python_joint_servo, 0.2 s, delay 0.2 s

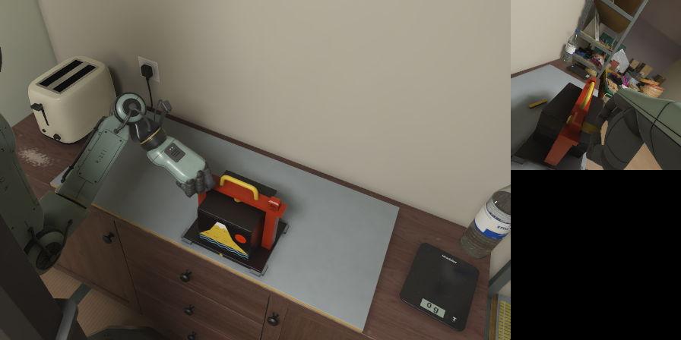R joints 26 -8 123 -48 -108 80, 309 -286 1000, 2 -17 -99, -54 -83 13, 1, tips 22 41 128, 24 68 131, 8 54 76, -14 51 67. Torso joints 790. Base. Camera -374 -378 1798, 69 -5 -72, 0 -100 7
arm.servo_j([0.456, -0.138, 2.152, -0.832, -1.878, 1.405])
arm.gripper.move(0.001)
arm.move_thumb(0.022, 0.041, 0.128)
arm.move_index(0.024, 0.068, 0.131)
arm.move_middle(0.008, 0.054, 0.076)
arm.move_ring(-0.014, 0.051, 0.067)
torso.move(0.790)
base.move(0.000, 0.000, 0.000)

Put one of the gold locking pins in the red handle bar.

arm.servo_j([0.457, -0.100, 2.115, -0.832, -1.877, 1.405])
arm.gripper.move(0.000)
arm.move_thumb(0.023, 0.047, 0.126)
arm.move_index(0.026, 0.061, 0.127)
arm.move_middle(0.008, 0.055, 0.076)
